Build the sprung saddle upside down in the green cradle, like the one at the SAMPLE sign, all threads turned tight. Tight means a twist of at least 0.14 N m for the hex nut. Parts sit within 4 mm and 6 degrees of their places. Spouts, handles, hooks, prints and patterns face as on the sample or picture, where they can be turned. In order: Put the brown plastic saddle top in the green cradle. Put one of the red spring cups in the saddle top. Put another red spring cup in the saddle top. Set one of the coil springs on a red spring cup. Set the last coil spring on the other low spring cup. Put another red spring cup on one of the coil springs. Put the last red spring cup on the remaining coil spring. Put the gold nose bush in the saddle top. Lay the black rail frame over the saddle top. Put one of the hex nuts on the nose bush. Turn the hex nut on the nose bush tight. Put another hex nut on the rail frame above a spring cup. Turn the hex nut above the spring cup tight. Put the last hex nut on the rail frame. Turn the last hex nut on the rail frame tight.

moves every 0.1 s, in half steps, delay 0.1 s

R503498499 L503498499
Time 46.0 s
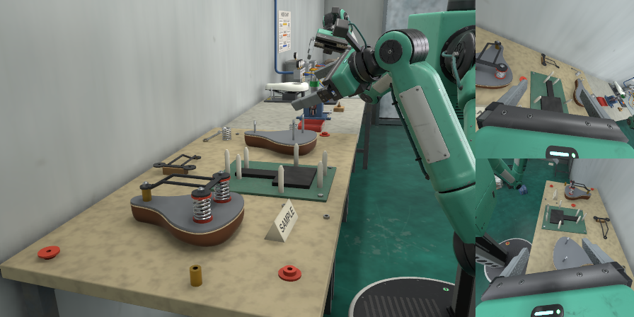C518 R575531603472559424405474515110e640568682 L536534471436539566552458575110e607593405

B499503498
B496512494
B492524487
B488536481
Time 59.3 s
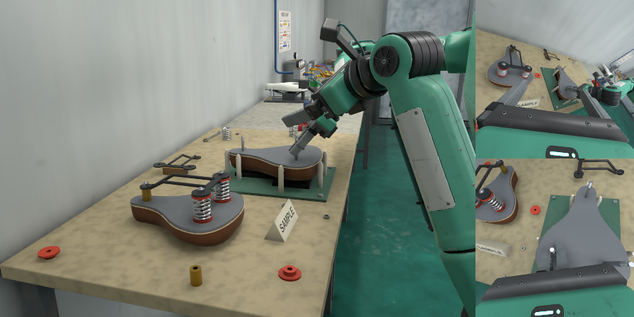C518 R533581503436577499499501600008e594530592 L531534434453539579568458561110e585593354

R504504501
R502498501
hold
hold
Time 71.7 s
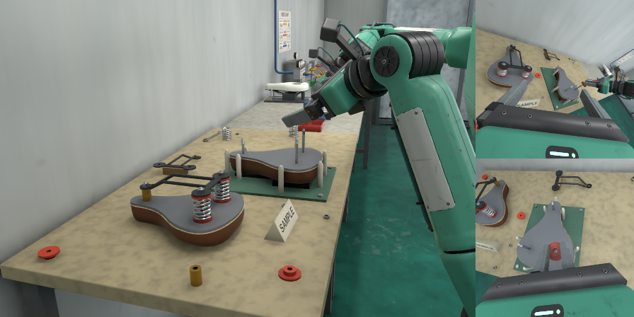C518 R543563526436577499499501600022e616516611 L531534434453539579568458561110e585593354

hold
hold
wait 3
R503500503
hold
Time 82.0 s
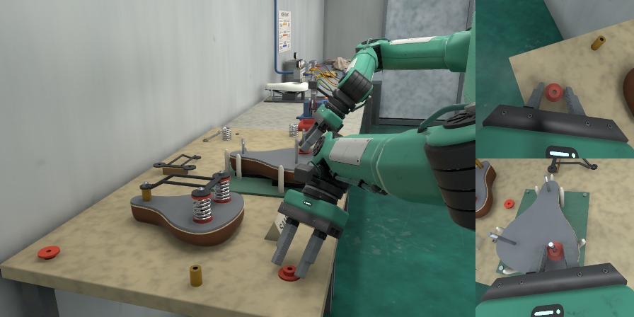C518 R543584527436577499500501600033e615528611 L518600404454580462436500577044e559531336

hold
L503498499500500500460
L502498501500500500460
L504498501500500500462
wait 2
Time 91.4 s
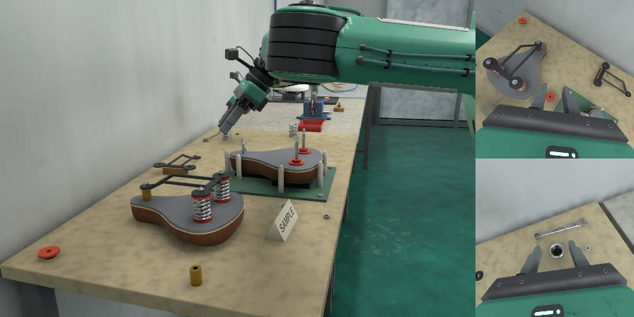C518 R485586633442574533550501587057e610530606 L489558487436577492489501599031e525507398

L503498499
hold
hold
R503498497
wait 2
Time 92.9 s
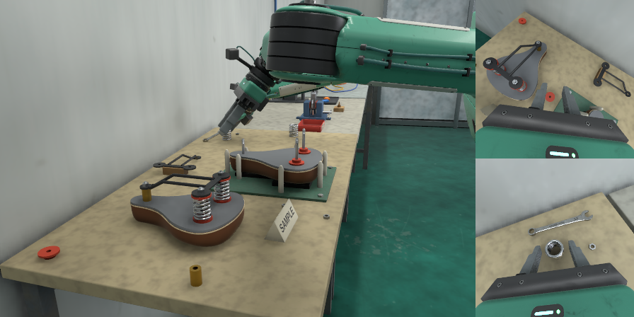C518 R485597633441574533549501587057e608536604 L489557487436576492489501599031e525507398

hold
hold
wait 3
R503496499
R504496501
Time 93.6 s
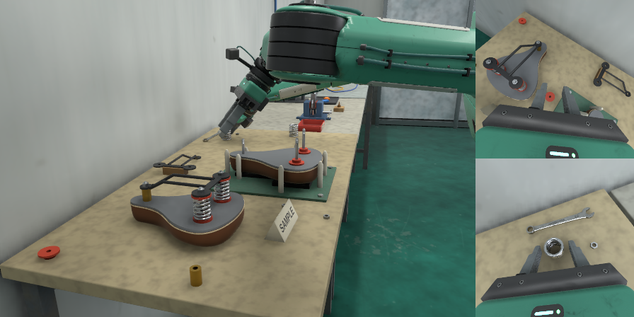C518 R485598633441574533549501587057e608537604 L490557487436576492489501599031e525507398

hold
R503496499
hold
R501496496500500500460
R503498497500500500460
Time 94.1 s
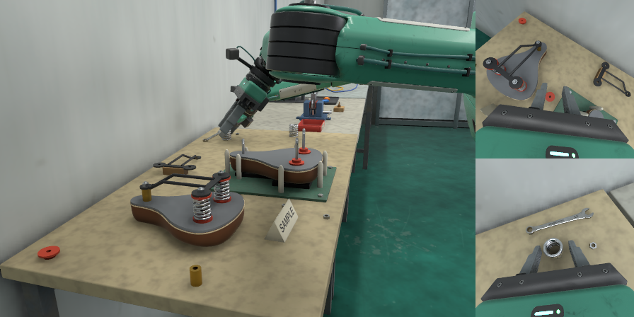C518 R485598633441574533549501587057e608537604 L490557487436576492489501599031e525507398

R503498499500500500460
R503498499500500500465
hold
hold
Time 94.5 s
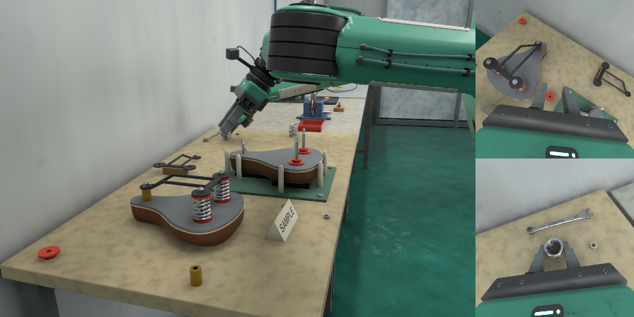C518 R485598633441574533549501587035e608537604 L490557487436576492489501599031e525507398

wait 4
R503490497
R504478493
R513458479500498500500
R521444461502494501500
R535440438502492501500e532464530
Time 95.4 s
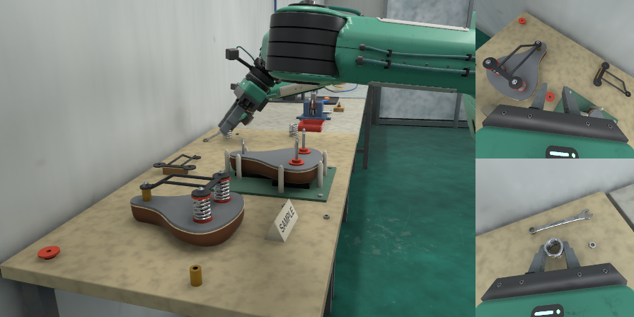C518 R487593630441574532549501587035e612533608 L489558487436576492489501599031e525507398

R543444421500490500500
R548448411500488500500
R550452407500486500500
R548454406500486500500
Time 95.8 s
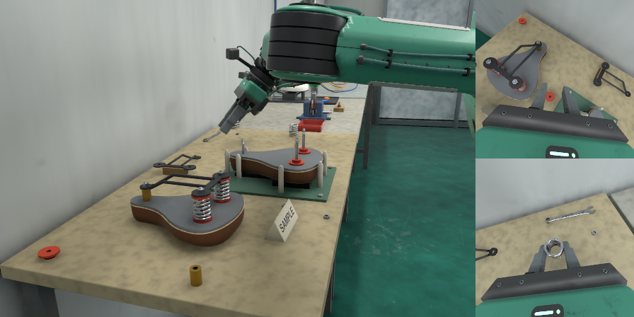C518 R495583616439573529543501590035e619527613 L490557487436576492489501599031e525507398

R548458404498486499500
R550460405498486499500e518482510
R551460403500486500500e516476509
R551462401501486498500
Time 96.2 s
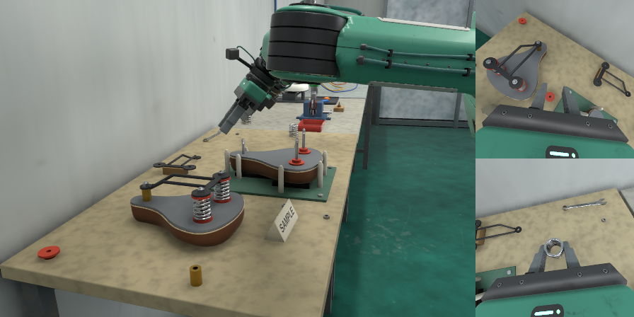C518 R505575597436574522534501594035e626523617 L490557487436576492489501599031e525507398

R552464399501486498500
R552466399500486500500
R552470399498486499500
R551472401498484499500e493486496
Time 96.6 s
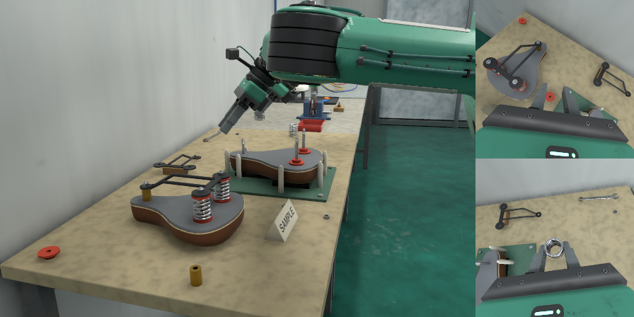C518 R516568577434574516524500597035e629520619 L490557487436576492489501599031e525507398

R552474399500484500500e487486494
R552476399500486500500e482490492
R553480397500486500500e475488487
R555484398500486500500
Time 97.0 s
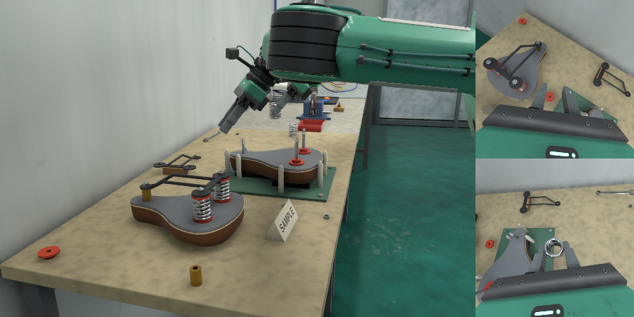C518 R529562553433574508513501599035e626516617 L490557487436576492489501599031e525507398

R555484398498486499500
R550486407498486499500
R543496419500488500500e461494477
R530506440500492500500
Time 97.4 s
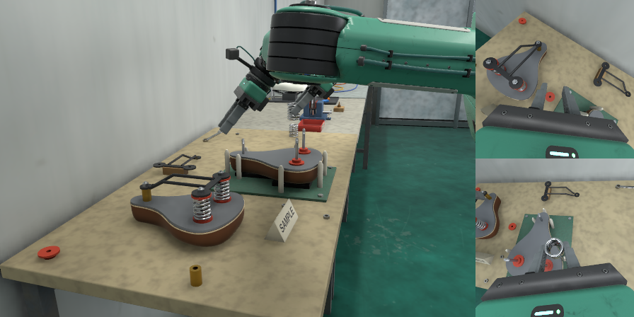C518 R540560533433574501503501600035e619515613 L490557487436576492489501599031e525507398

R518512464
R509514484500498500500
R506510496500498500500
hold
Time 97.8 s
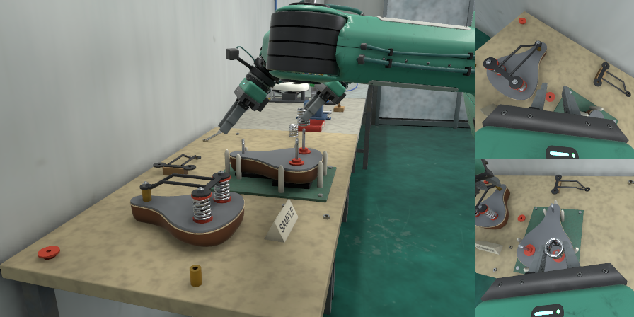C518 R543563527433574499500501600035e616516612 L489558487436576492489501599031e525507398

hold
hold
hold
R500498500
hold
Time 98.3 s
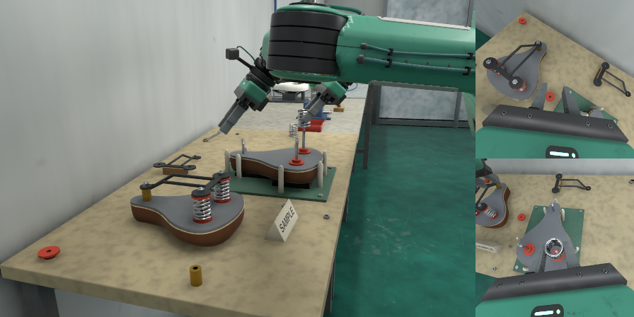C518 R543563527433574499499501600035e616516612 L490557487436576492489501599031e525507398

R502498501
hold
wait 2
R503508499
R503520499
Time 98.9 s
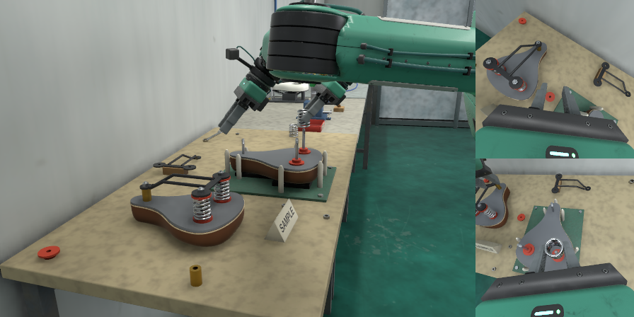C518 R543563527433574499499501600035e616517612 L490557487436576492489501599031e525507398

R503536499
R503546499
R503550499e498526499
R503548499
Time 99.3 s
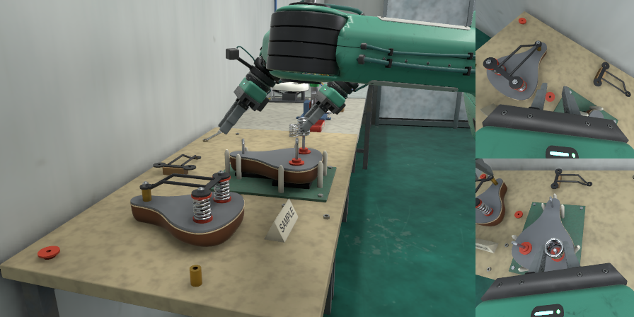C518 R543570527433574499499501600035e616522612 L490557487436576492489501599031e525507398

R503538499
R503526499
R503516499
R503510499
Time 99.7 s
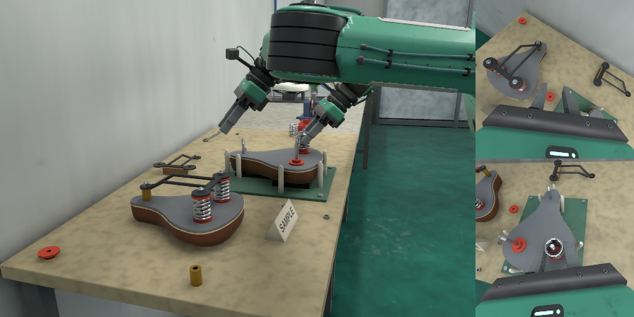C518 R543579527433574499499501600035e616527611 L490557487436576492489501599031e525507398

R503504499
hold
hold
hold
R501498498500500500511
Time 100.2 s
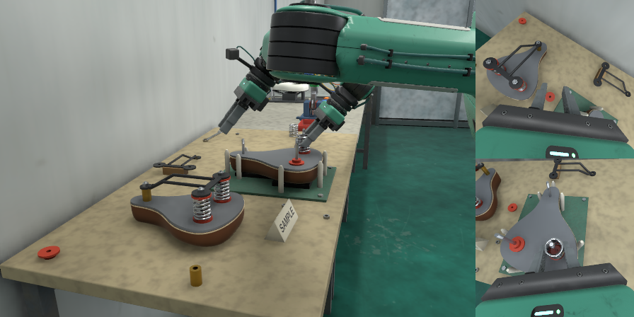C518 R543581527433574499499501600035e616527611 L490557487436576492489501599031e525507398

hold
hold
hold
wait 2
R502490501500500500510 L501496492
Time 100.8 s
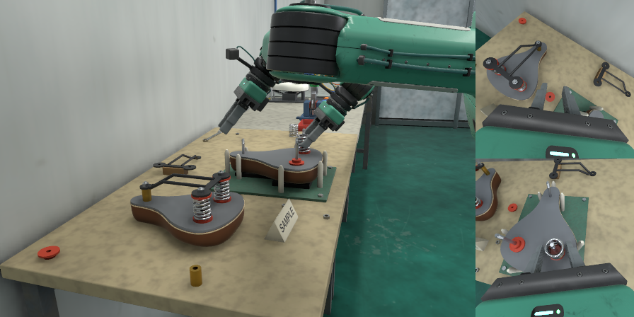C518 R543581527433574499499501600046e616527611 L490557487436576492489501599031e525507398

R502476501 L499494483
R503454503 L499494466
R503436509500502500500e508458509 L499494453
R502426526500506500500e521450513 L497496446
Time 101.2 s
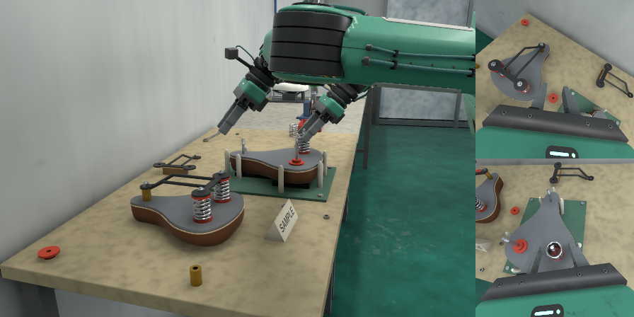C518 R543572528433574499500501600056e617522612 L489557481436576492489501599031e527507391

R505426544500510500500e537456523 L498500449
R505446567500512500500e552474528 L498502461
R508470585500516500500e563488531 L499502477
R507494599500520500500e568500531
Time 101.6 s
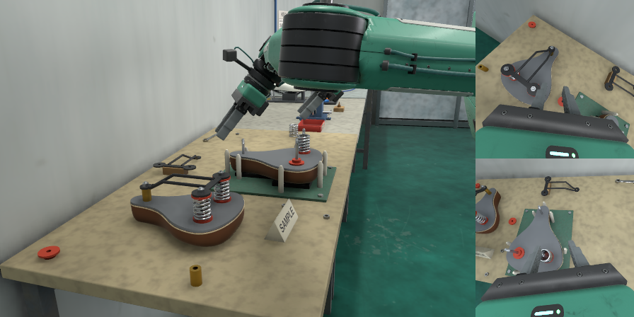C518 R544561541433574505509501600056e627515618 L488557472436576492489501599031e528508383

R509514602501520498500e568508529 L501500496
R508522604501520498500e569512527
R511524602500520500500e567518522 L503498499
R511524602500520500500e560516516
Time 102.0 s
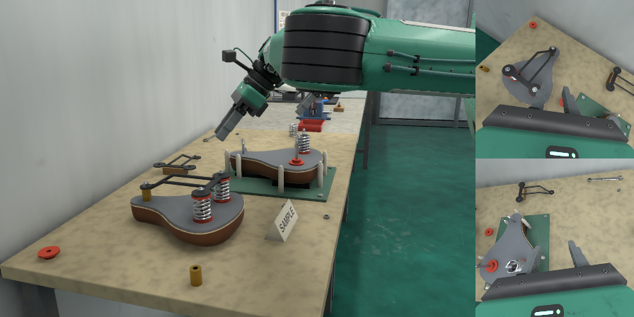C518 R545565563435575514523502597056e642518623 L488557472436577492489501599031e529508383

R511526601500520500500e558514515
R511524602501520498500e553514511
R511522602501522498500e549510510
R511524601500522500500e542508505
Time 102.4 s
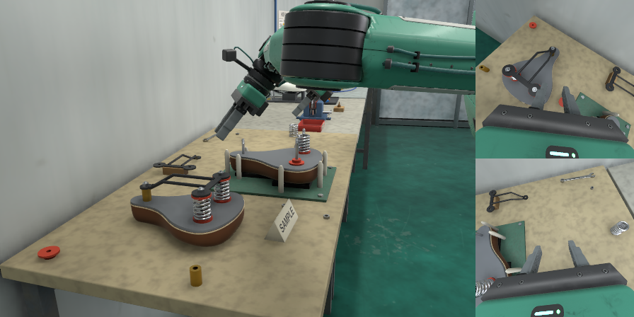C518 R547570585439576523538502593056e655520626 L488557472436577492489501599031e529508383

R509522600500520500500
R509522600500520500500
R511524601501520498500
R511526601501520498500
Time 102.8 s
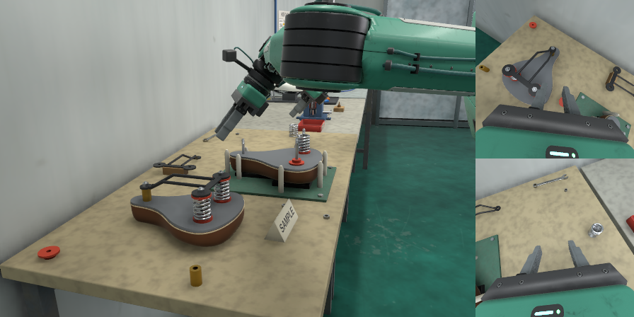C518 R549576607444576532551502586056e663522627 L488557472436576492489501599031e529508383

R510524598500520500500e516502501
R511524601500520500500
R511524596500520500500
R510528579500516500500
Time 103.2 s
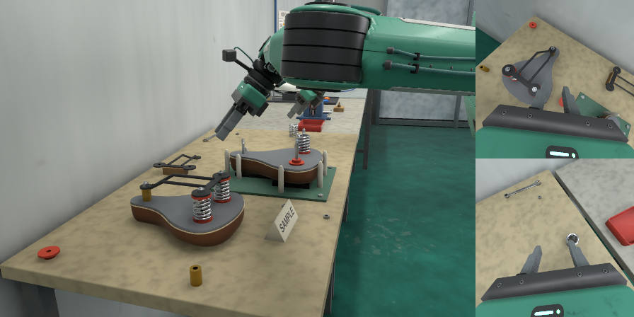C518 R550582628449577539563502578056e667523627 L488557472436576492489501599031e529508383

R506528559500512500500
R505522535502508501500
R504514514
hold
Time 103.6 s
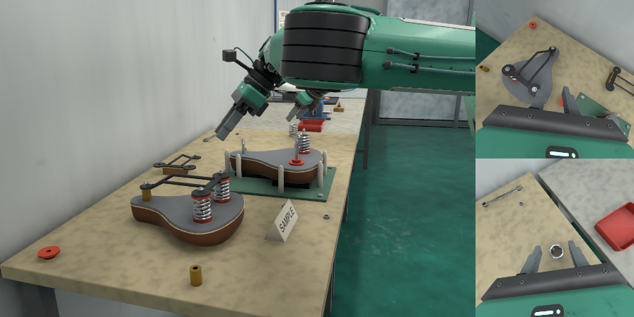C518 R551587637451576543568502574056e667525627 L488557472436576492489501599031e529508383

hold
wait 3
R499498496 L501498496
hold
hold
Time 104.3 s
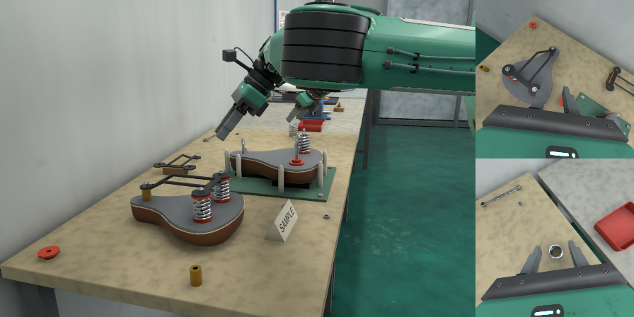C518 R551587637451576543568502574056e667525627 L488557472436576492489501599031e529508383

hold
R501504496
R501514496
R501530498
R501538498e485504499
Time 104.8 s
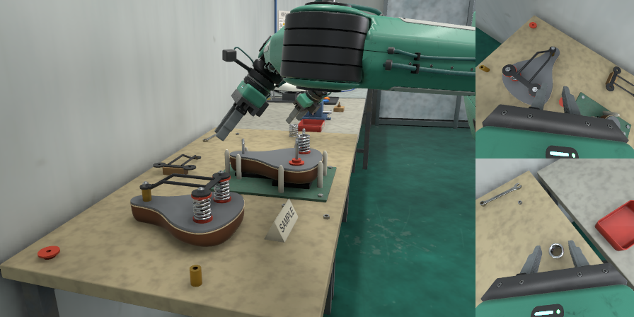C518 R551590637451576543568502574056e666526627 L488557472436576492489501599031e529508383

R501540498e484506499
R501534498
R503524497
R503510497
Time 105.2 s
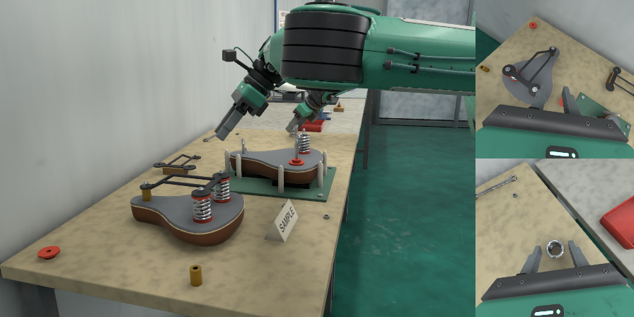C518 R551598637452576543568502574056e664528627 L488557472436576492489501599031e529508383

hold
R501498498
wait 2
R503498499498502499460
R503498499500502500460
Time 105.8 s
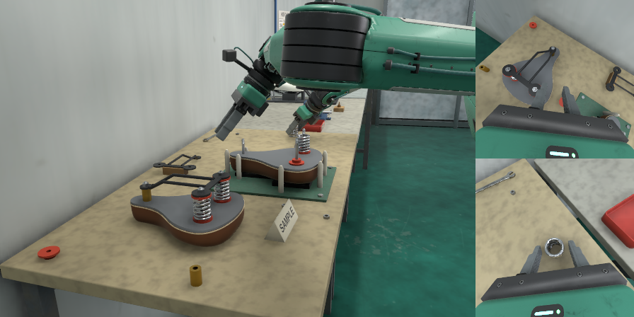C518 R551599637452576543568502574056e664528627 L488557472436576492489501599031e529508383

R501496498500500500460
R501498498500498500465
R501498498
hold
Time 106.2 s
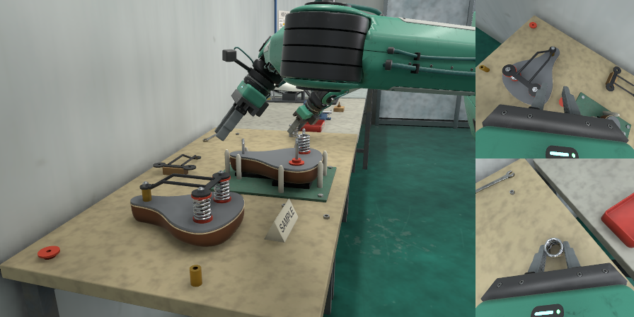C518 R551599637452577542568502573035e664528627 L488557472436576492489501599031e529508383

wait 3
R501488496
R501476492
R497458476500498500500
R495448456500494500500
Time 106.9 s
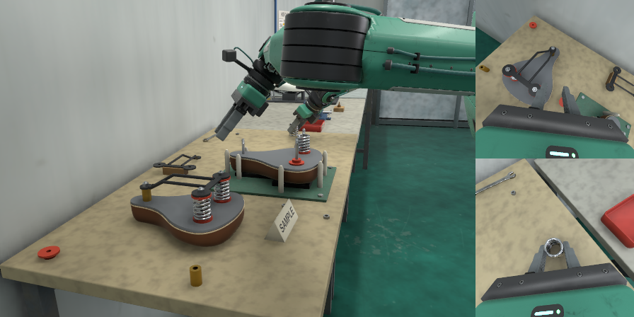C518 R551597636452577542568502574035e664528627 L488557472436576492489501599031e529508383

R491444430500490500500
R490448408502486501500
R487452397502484501500e471484499
R486456394500484500500
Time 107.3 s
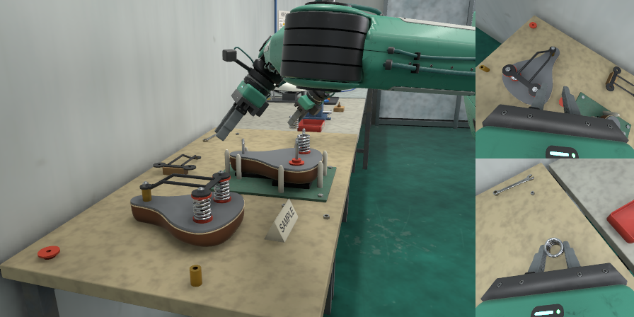C518 R549586620448576539561501579035e663524627 L488557472436576492489501599031e529508383

R485456392500484500500
R487460393500484500500 L501498498
R487462391500482500500
R486462390500482500500e444486492
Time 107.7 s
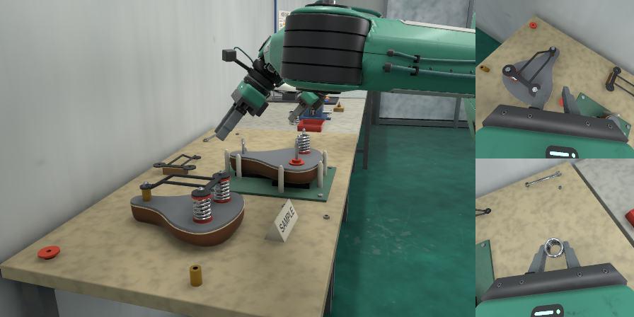C518 R546578598444576532551501586035e654523626 L488557472436576492489501599031e529508383

R486464390500484500500e438486490
R487466391500484500500e434488485
R488468389498482499500e432490482
R486466388498482499500e425486478 Le499500502
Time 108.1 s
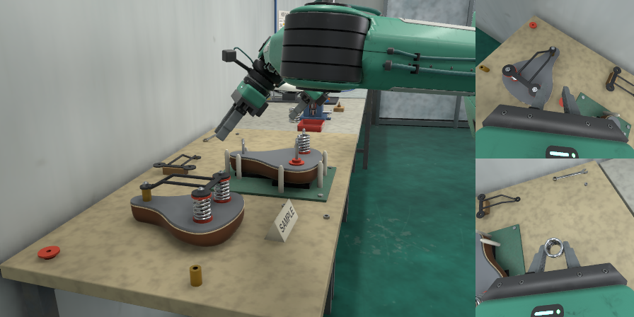C518 R543570575441577525540501592035e641520623 L488557472436577492489501599031e529508383

R486466388500484500500e419484471
R488468389500484500500e420482467
R488468389500482500500e421484464
R488468389499482502500e418486454
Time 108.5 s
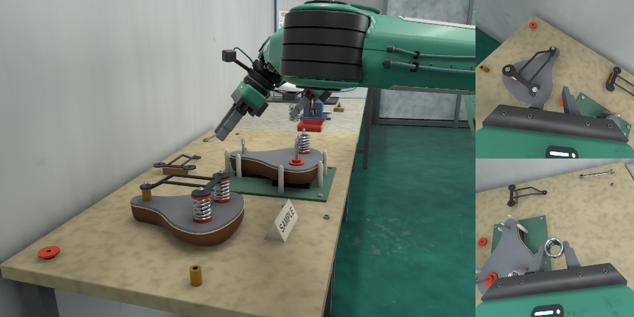C518 R541565554439577519530501595035e628517618 L488557472436576492489501599031e529508383

R489472387499482502500e421482453
R489480387500482500500
R489486387500484500500
R489492387498484499500
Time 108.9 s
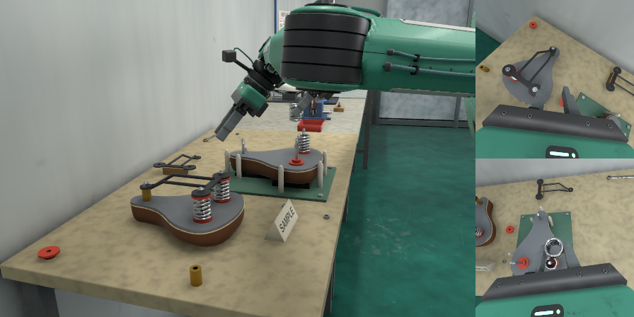C518 R538559528437577510516500599035e607513605 L488557472436576492489501599031e529508383

R491500394498484499500e431500440
R491504406500484500500e442502445
R494510435499490502500e461506460
R498516461499494502500
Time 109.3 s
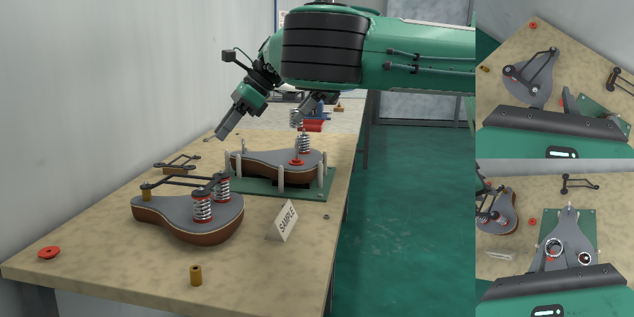C518 R535560506436577503505501600035e595513592 L488557472436577492489501599031e529508383

R501514485
R503508497
hold
hold
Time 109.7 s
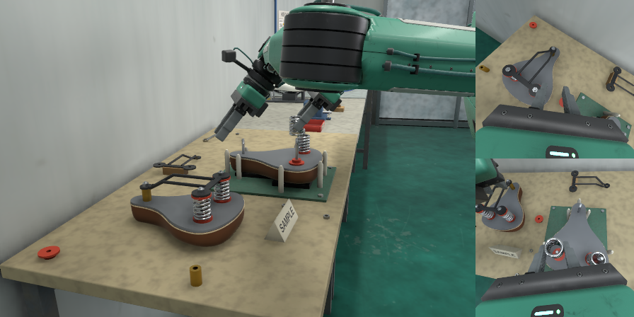C518 R535563503436577502503501600035e593515591 L488558472436577492489501599031e529508383

R502498501
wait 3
R503498503
R505498504
hold
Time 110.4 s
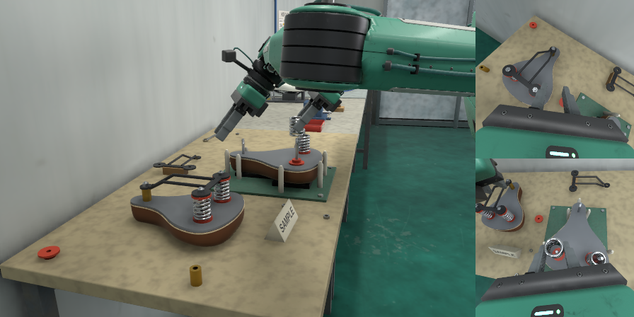C518 R535563503436577502504501600035e593515591 L488557472436577492489501599031e529508383

hold
R502498501
hold
R502504501
R504512499
R504526499
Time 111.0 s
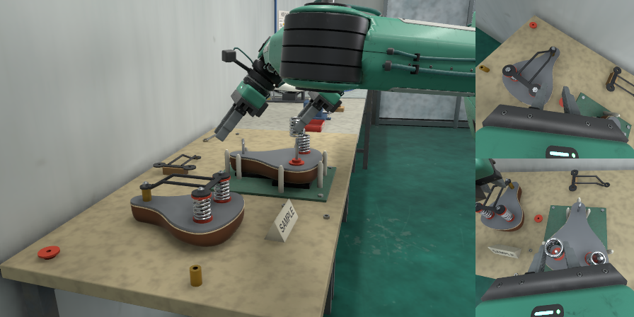C518 R535564504436577502504501600035e594515591 L488557472436577492489501599031e529508383

R504540499500498500500
R502548501
R502550501
R502544501e500528500
